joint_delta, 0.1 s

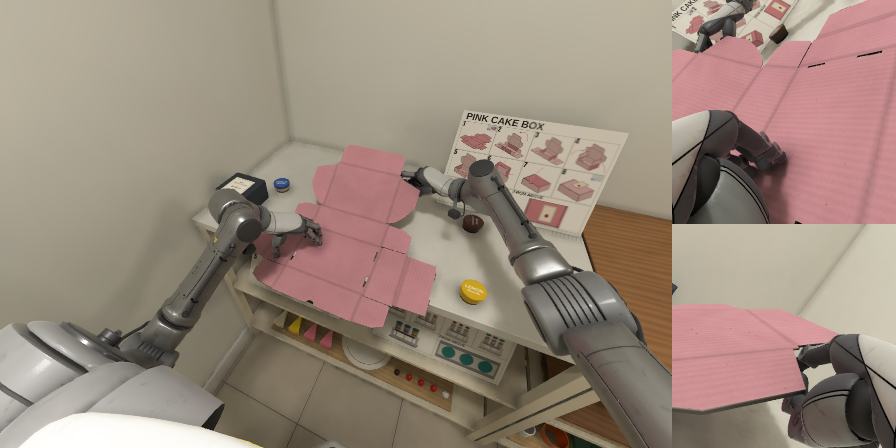R joints 65 7 -25 41 94 -45 -63, 834 108 933, 24 55 -80, 32 74 60, 0, tips 27 86 102, 31 118 131, 6 43 71, -11 40 63. L joints 4 32 5 128 50 -84 -19, 529 336 878, 16 0 -99, -74 66 -12, 104, tips 9 8 133, 25 -113 135, 6 -114 135, -11 -113 131. Torso joints 729. Base. Head 25 43. Camera 129 35 1433, 66 30 -69, 42 -91 0

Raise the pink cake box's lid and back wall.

R484516492561492493534500t500500499i500501500m500500499r500500500 L527512486465524459527498t501497501i500500500m500502501 B500500500 E499500
